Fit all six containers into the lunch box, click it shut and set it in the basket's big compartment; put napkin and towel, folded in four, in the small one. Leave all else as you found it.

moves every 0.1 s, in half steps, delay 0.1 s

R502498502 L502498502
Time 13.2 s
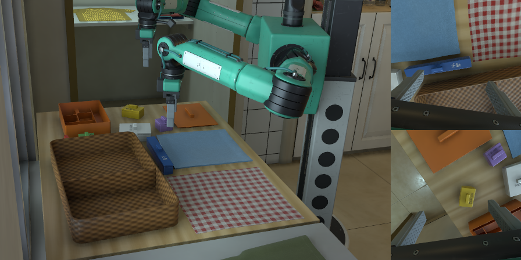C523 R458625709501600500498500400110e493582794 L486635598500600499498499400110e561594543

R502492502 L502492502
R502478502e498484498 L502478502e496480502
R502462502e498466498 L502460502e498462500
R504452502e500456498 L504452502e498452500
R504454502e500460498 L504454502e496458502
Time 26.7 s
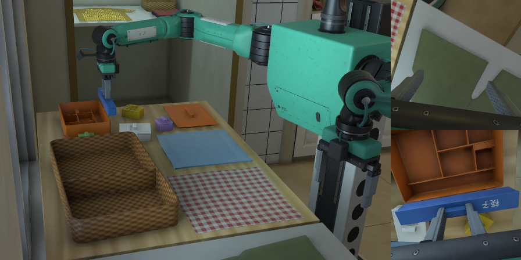C523 R423651680500600500466500594035e495594741 L580622475500600499557499418110e672581473

hold
hold
R502496498
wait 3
R490502492
R478508486500500502500
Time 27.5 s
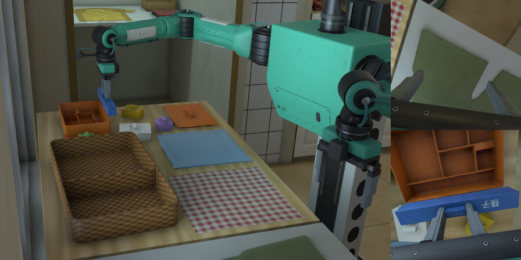C523 R422651679500600500466500594035e494594740 L580622475500600499557499418110e672581473

R474514484
R478516488
R488516494
R498516498
R502518500
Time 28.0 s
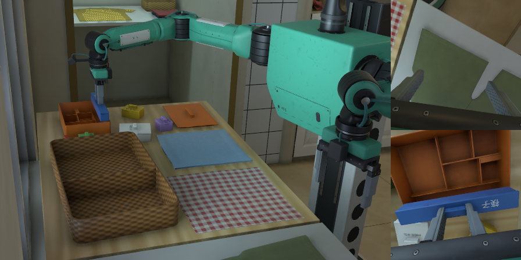C523 R417656676500600500466500594035e490594736 L579622475500600499557499418110e672581473

R502520500
R502520500e496496496 Le496498500
R502518500
R500516500
R502520502
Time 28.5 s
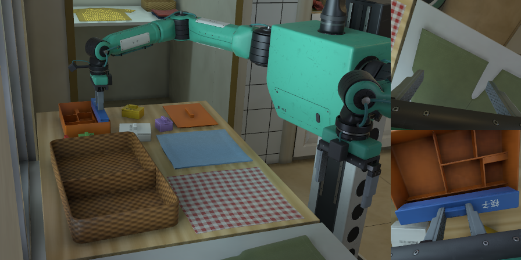C523 R417662676500600500466500594035e489594735 L580622475500600499557499418110e672581474

R502520502
R502518500
R502518500
R502516500
R502510500
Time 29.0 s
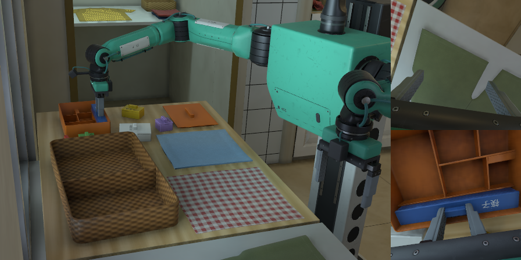C523 R417668676500600500466500594035e489595735 L580622475500600499557499418110e672581474

hold
hold
R502498502502500500510
R502498502502500500509
hold
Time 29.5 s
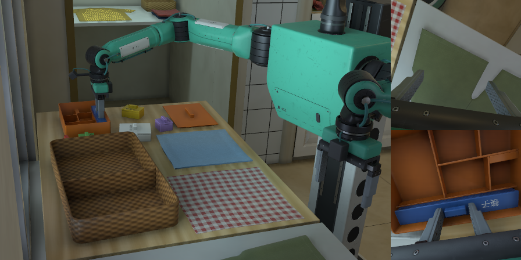C523 R418668676500600500466500594044e489595735 L580622475500600499557499418110e672581474

hold
R502494500
R500476500
R502456500
R510440500
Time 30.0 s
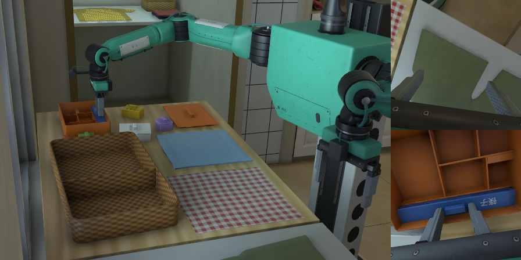C523 R417663676500600500466500594044e489595735 L579622475500600499557499418110e672581474

R518432500500502500494
R526448500500512500500
R530470500500524500500
R536488500498532500500
R544496498498536500500
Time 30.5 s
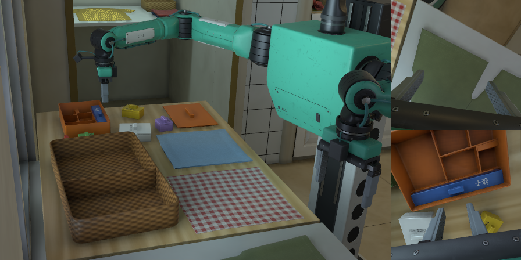C523 R424652676499600500482500598038e493594740 L580622475500600499557499418110e672581474

R548500498500536500500
R550502500500536500500
R552504500500536498500
R552504498500536498500
R552504498500536500500
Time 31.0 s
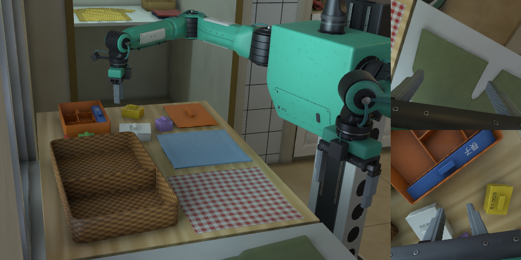C523 R438653676500600500517500599038e500595746 L580622475500600499557499418110e672581474

R554504501500536500500
R552504500498536500500
R552504500498536498500
R552504498500536498500
R552504498500536500500
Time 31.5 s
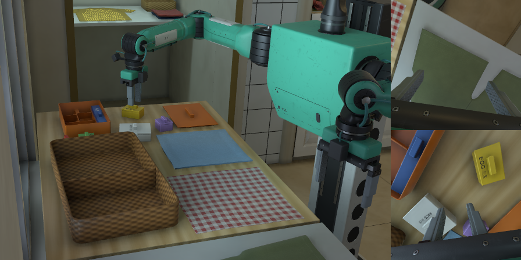C523 R452655676500600500549500587038e507595751 L580622475500600499557499418110e672581474

R552504498500536500500
R552504500498536500500
R552504500498536500500
R552504500500536498500
R552504498500536498500e520508510 Le498500498
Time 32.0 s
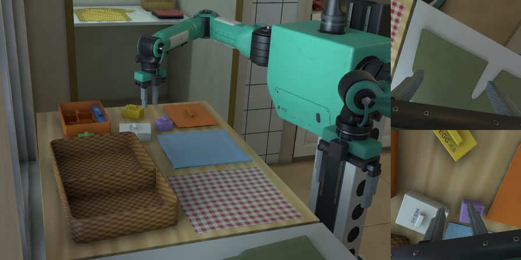C523 R466656675500600500576500565038e514595755 L580622475500600499557499418110e672581474

R550504498500536500500
R546504498498532500500
R540506502500526498500
R524502500500516498500
hold
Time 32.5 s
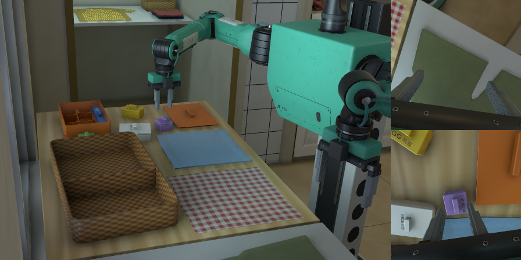C523 R477658675500600500591500542038e519596758 L580622475500600499557499418110e672581473

hold
hold
R502498502
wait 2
R500498502
hold
R502500502
hold
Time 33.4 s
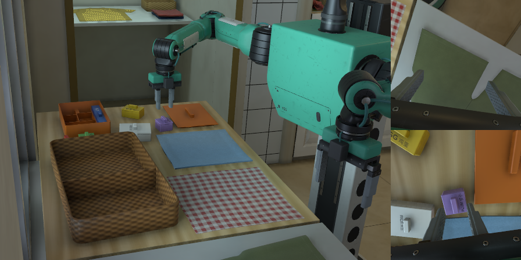C523 R477658675500600500591500542038e519596758 L580622475500600499557499418110e672581473

hold
R502516492500500502487
R502534484
R502536486
R500530492500498500500
R502528498
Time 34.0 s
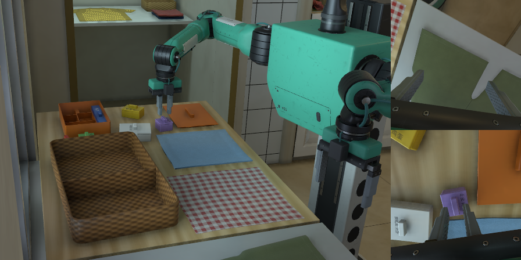C523 R477664673500600500591500542025e516596756 L579622475500600499557499418110e672581473

R502526500
R502516502
hold
hold
R500500500500500500475
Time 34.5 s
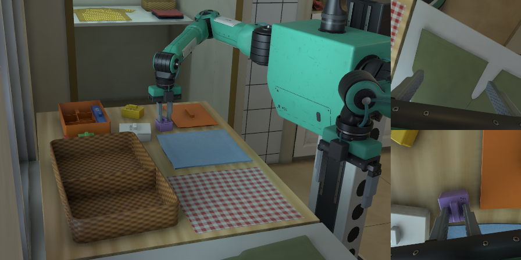C523 R477669673500600500590500543025e515595756 L580622475500600499557499418110e672581473

hold
hold
hold
R502490502
R502470502
R500446500
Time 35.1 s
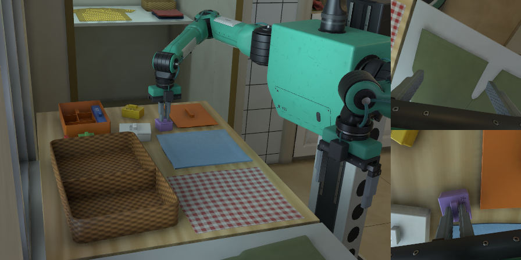C523 R477667673500600500590500543011e516595756 L579622475500600499557499418110e672581473

R500426500
R488426504
R468438508500502500500
R446460511
R424480515500502500500
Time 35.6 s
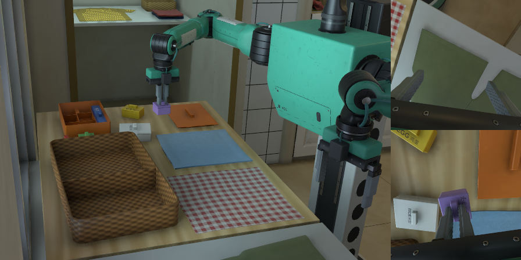C523 R471650673500600500591500542011e515595755 L580622475500600499557499418110e672581473

R408492517500504502500
R402496519
R402498519500502502500
R400498519500504500500
R400498519
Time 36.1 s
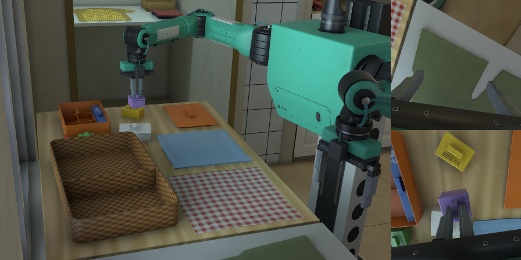C523 R445649678500600500592500540011e504594749 L580622475500600499557499418110e672581473

R400498519502502502500
R400498519502504502500
R400500519500504502500
R400500519
R400498519500502502500e449490444 Le498498500
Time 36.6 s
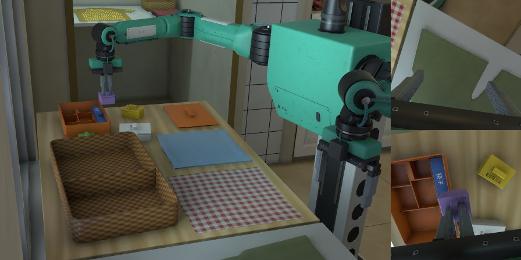C523 R417649683501600500593499537011e491594737 L579622475500600499557499418110e672581473

R402500519502504502500
R404500519
R418504515502502502500
R440504511
R466502508500502504500
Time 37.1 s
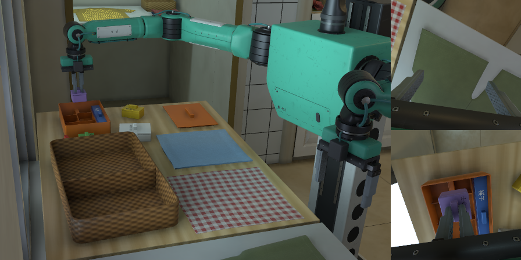C523 R392650688501600500594499535011e478592721 L579622475500600499557499418110e672581474

hold
hold
hold
hold
hold
R502498500
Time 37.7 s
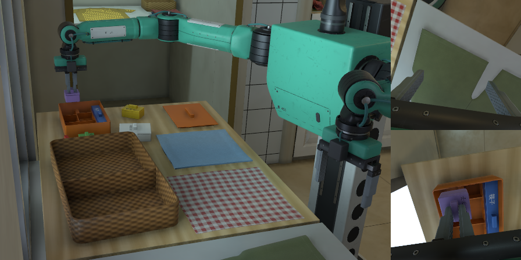C523 R389651688500600500594500534011e478592720 L580622475500600499557499418110e673581474

hold
R500496498
hold
R502498500
hold
R500498500
R490504494
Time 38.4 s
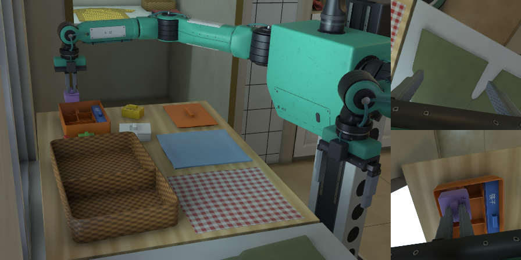C523 R389651688500600500594500534011e477592719 L580622475500600499557499418110e672581474

R480512488502500500500
R482518490
R492520494
R500520500
R502520502
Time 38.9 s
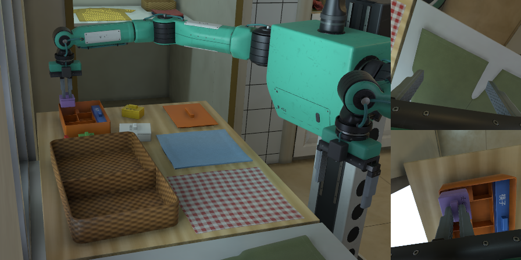C523 R385656686500600501594500534011e475594714 L579622475500600499557499418110e672581474

R502520500
R502520498
R502520500
R502520500
R502520500
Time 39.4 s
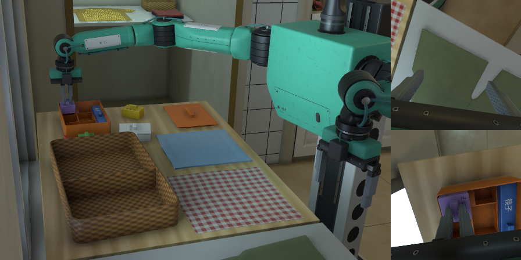C523 R385663686500600501594500534011e474596714 L580622475500600499557499418110e673581474

R502520500
R502520500
R502518500
hold
R502500500
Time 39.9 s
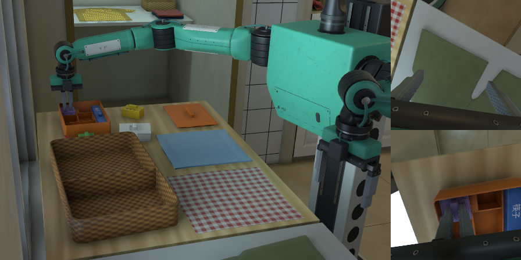C523 R385668686500600501594500534011e474598713 L579622475500600499557499418110e673581474

hold
hold
R502498502500500500510
hold
R502496500
hold
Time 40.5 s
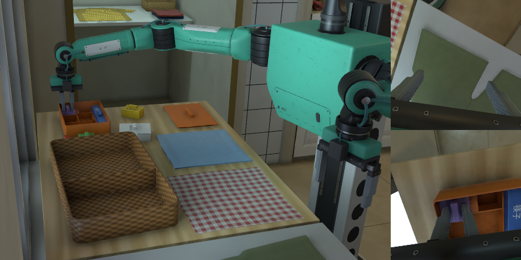C523 R385668686500600501594500534021e474598713 L580622475500600499557499418110e673581474

R502486500
R502466500
R508446502
R516430504
R530436508500492500517
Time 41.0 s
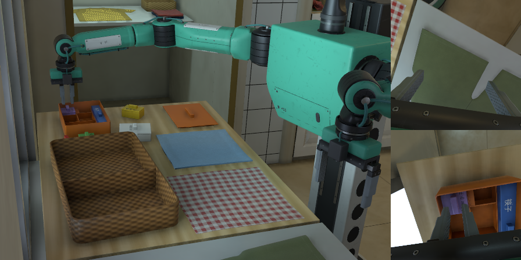C523 R387657686500600501594500534021e475595716 L579622475500600499557499418110e672581474

R546460512500478500500e528480544
R562482519500468500500
R576498521500466498500
R584508523498464498500
R584508523498462500500
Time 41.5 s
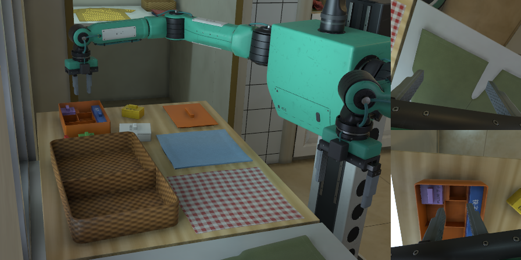C523 R404653691500600500581500559038e487593733 L580622475500600499557499418110e673581474

R586508525500464500500
R584508525500464498500
R584510523500464498500
R586510523500464498500
R586508525500462498500
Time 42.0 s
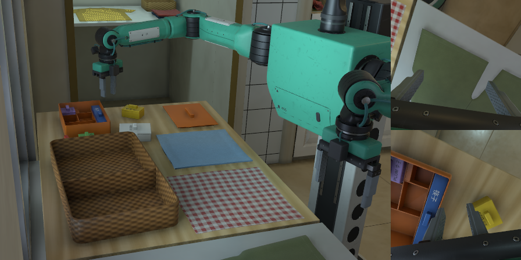C523 R426656698499600500556500583038e505595749 L580622475500600499557499418110e672581473

R584508525500462498500
R574508521498468498500e558508533
R558506517498476500500e550510524
R538502510500484500500
hold
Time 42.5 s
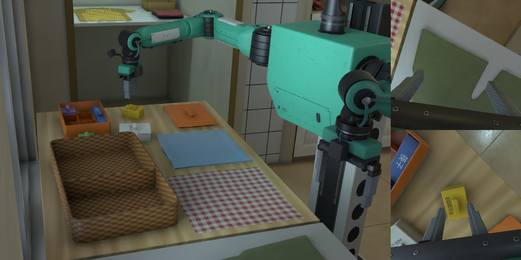C523 R444657703499600500532500595038e519596758 L580622475500600499557499418110e672581473

hold
hold
hold
R506516496500500500487
R510534490
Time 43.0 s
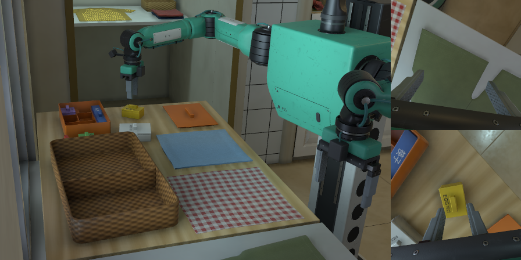C523 R444659702500600500532500595031e519596758 L580622475500600499557499418110e672581473

R506538490
R504532494
R504528498
R502524500
R502514500
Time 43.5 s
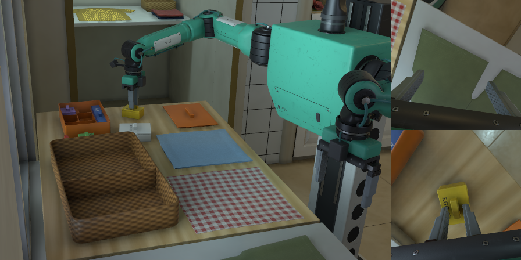C523 R445668701500600500532500595025e518595757 L580622475500600499557499418110e672581473

R502504500
hold
hold
R502500500500500500475
hold
hold
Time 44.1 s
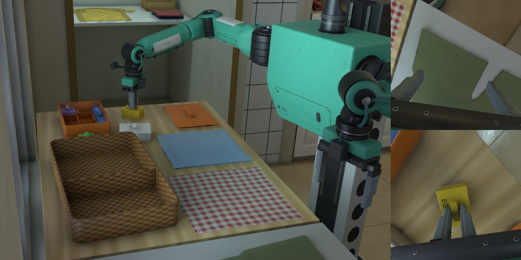C523 R445669701500600500532500595011e517595757 L580622475500600499557499418110e672581473

hold
R502488502
R502466502
R500442500
R496422496
R488424492500504500500e488504492
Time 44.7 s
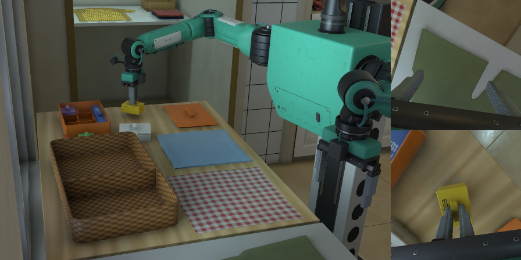C523 R445660701500600500532500595011e519595757 L580622475500600499557499418110e672581473

R476442486500514500500e474506486
R464464480500524500500
R454482474500532500500
R446492469500536500500
R442496467500538500500
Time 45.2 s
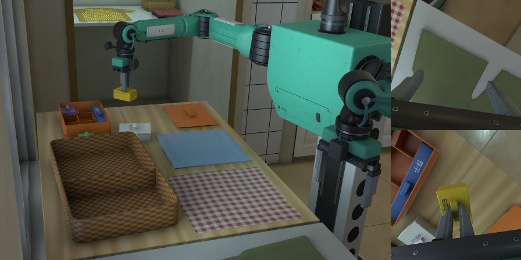C523 R435649695500600500550500586011e508595751 L579622475500600499557499418110e672581473

R442496465500538502500
R442496465500538502500
R442498465500536502500
R440498465500536502500
R442500465500538500500
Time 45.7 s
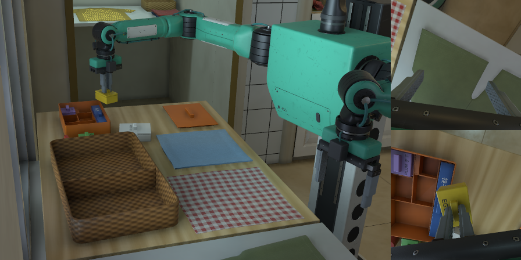C523 R419649686500600500577500563011e493594739 L579622475500600499557499418110e672581473

R442502465500538500500e451490446 Le498496500
R446502469500534502500
R454500476500528502500
R472502484500520502500
R488498492
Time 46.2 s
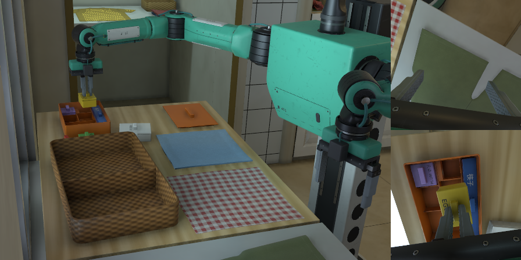C523 R404651678501600500593499536011e483592727 L579622475500600499557499418110e672581474

hold
hold
hold
R506510500
R510520502
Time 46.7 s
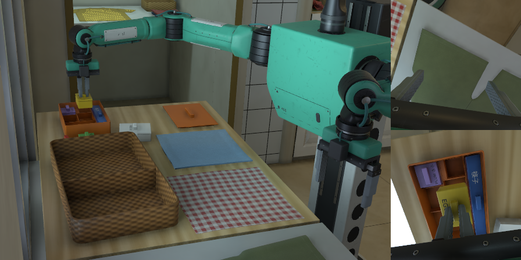C523 R403651677500600500594500534011e483593727 L580622475500600499557499418110e673581474

R508522504
R504520502
R502520500
R502520500
R502520500
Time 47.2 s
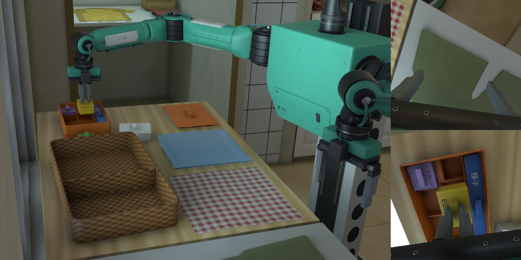C523 R404657677500600500594500534011e483594728 L580622475500600499557499418110e673581474

R502518500
R502518500
R502518500
R502520500
R502520502
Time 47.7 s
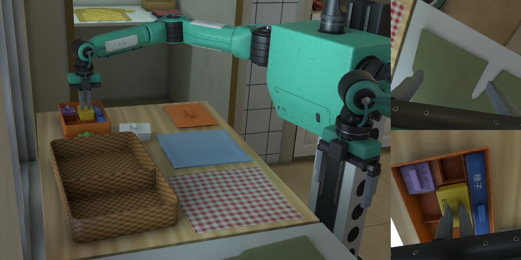C523 R404663677500600500594500534011e482596727 L580622475500600499557499418110e672581474

R500518500
R502516500
R502508500
hold
R502498500
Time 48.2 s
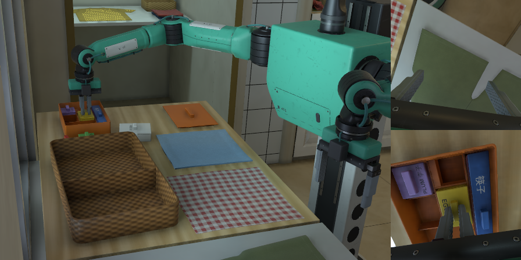C523 R404668677500600500594500534011e482597727 L580622475500600499557499418110e673581474

hold
R502498500500500500510
hold
hold
hold
R502494500
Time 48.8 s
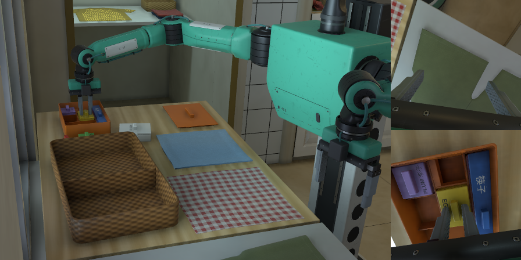C523 R404668677500600500594500534021e482597727 L580622475500600499557499418110e673581474

R502478500
R504460500
R508442500
R514432496500502500517
R530444488500504500500
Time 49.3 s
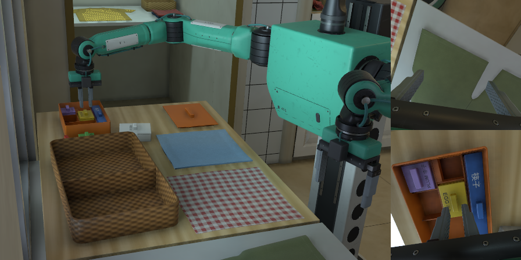C523 R406657677500600500594500534022e483594728 L580622475500600499557499418110e672581474

R548466480500506500500
R566488471500510500500
R580504465500512500500
R588510463500512498500e520498524
R590512461498512498500e518496520 Le496504498
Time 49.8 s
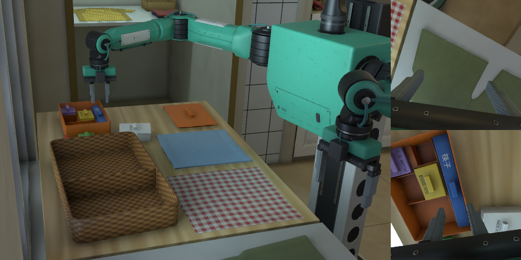C523 R424654668499600501597500525038e489594735 L580622475500600499557499418110e672581474

R590512461498512500500
R590510461500512500500
R588510463500510498500
R580512465498510498500
R562508473498508498500
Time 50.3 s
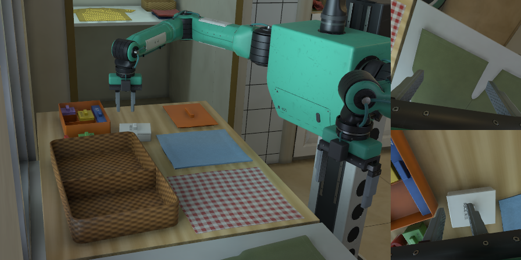C523 R447657658499600500599501514038e493594739 L580622475500600499557499418110e672582473

R542504482500506498500
R522502492
R508500498
hold
hold
R500512494500500500487
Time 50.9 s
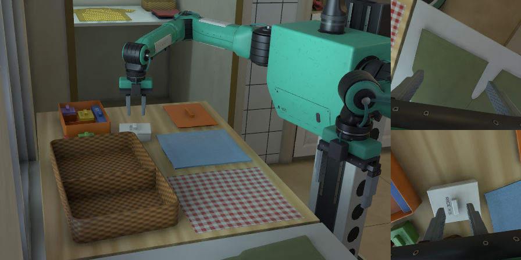C523 R453658656500600500599500512038e493595739 L580622475500600499557499418110e672582473

R500524486
R500528484498498500500
R500526490
R500526496
R502522498
